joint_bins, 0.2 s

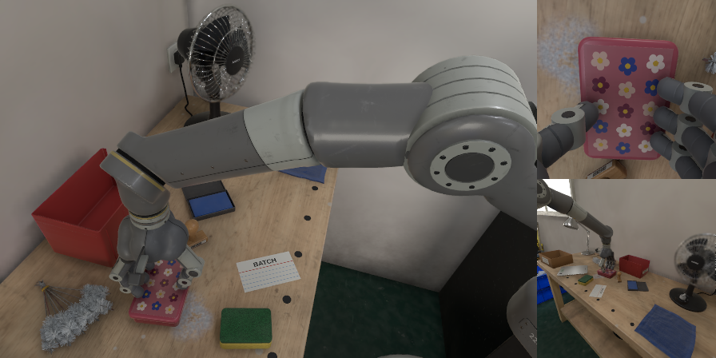R joints 22 58 -10 62 -9 69 -32, 692 -334 60, 2 -1 -100, 94 -34 2, 54, tips 0 -40 176, 30 37 178, 0 37 178, -30 37 178. Torso joints 823. Camera 635 71 660, -24 -71 -66, -96 26 8

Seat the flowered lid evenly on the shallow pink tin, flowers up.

128 132 128 126 129 126 129 90 128 128 128 128 128 128 128 128 128 128 128 128 128
